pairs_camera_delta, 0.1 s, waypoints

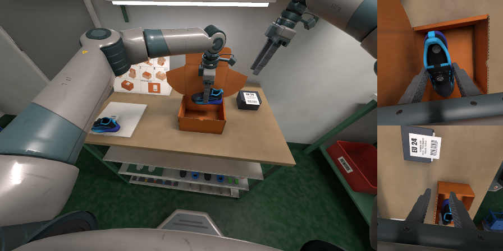R 306 -258 578, -26 63 73, -14 72 -68, 44. L 89 -152 650, 1 58 82, -12 81 -57, 58. Base. Head 6 49. Camera 547, 0 -66 -75

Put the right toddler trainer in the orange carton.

R: position x=+0 y=+0 z=+0 rotation rx=+0.2 ry=-0.4 rz=-0.8 grip=-1 | L: position x=-8 y=+5 z=+5 grip=-10 | base forward=+0 left=+0 turn_left=+0.0 | head pan=+0.3 tilt=+0.0
